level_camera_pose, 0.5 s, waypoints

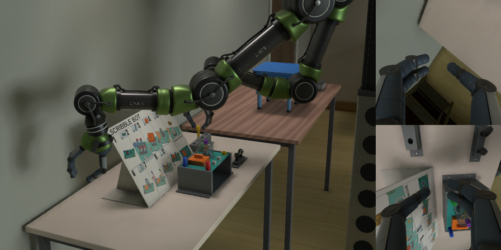R 29 649 1911, 4 100 -3, 93 -5 -38, 28, tips 0 -23 145, 12 22 146, -12 22 147. L -327 621 1392, -45 89 3, 89 45 4, 30, tips 0 24 145, 12 -23 147, -12 -23 146. Base. Camera 1579, -1 32 95, 100 2 0
R507662728504600497593495462028t500500500i500500500m500500500 L418655598455589503589545504030t500500500i500500500m500500500 B500500500

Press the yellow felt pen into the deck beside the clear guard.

R506666761500600500578500438028m500501500 L418657597453588504588548493030m500501500
